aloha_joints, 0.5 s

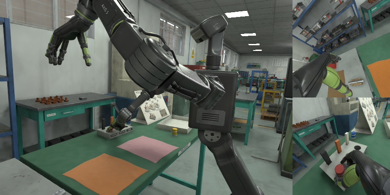R joints 83 17 -120 78 -139 82 6, 625 -176 53, 68 6 -73, 2 -100 -7, 30, tips 15 15 124, 15 78 125, 6 43 74, -10 41 64, -22 40 59. L joints 123 66 -78 91 88 -98 25, 464 384 477, 0 0 -100, -100 0 0, 96, tips 15 12 123, 21 -106 124, 4 -106 125, -13 -107 122, -28 -104 102. Torso joints 457. Base. Camera 46 900 472, 30 -94 -16, -95 -31 5
[2.144, 1.149, -1.368, 1.583, 1.543, -1.706, 0.431, 1.00, 0.015, 0.012, 0.123, 0.021, -0.106, 0.124, 0.004, -0.106, 0.125, -0.013, -0.107, 0.122, -0.028, -0.104, 0.102, 1.453, 0.297, -2.089, 1.361, -2.430, 1.438, 0.111, 0.32, 0.015, 0.015, 0.124, 0.015, 0.078, 0.125, 0.006, 0.043, 0.074, -0.010, 0.041, 0.064, -0.022, 0.040, 0.059, 0.457, 0.000, 0.000, 0.000]

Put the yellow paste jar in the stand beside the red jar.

[2.144, 1.149, -1.368, 1.583, 1.543, -1.706, 0.431, 1.00, 0.015, 0.012, 0.123, 0.021, -0.106, 0.124, 0.004, -0.106, 0.125, -0.013, -0.107, 0.122, -0.028, -0.104, 0.102, 1.542, 0.365, -2.068, 1.543, -2.397, 1.536, 0.124, 0.32, 0.015, 0.016, 0.124, 0.015, 0.079, 0.125, 0.006, 0.043, 0.074, -0.010, 0.041, 0.066, -0.021, 0.040, 0.059, 0.457, 0.000, 0.000, 0.000]
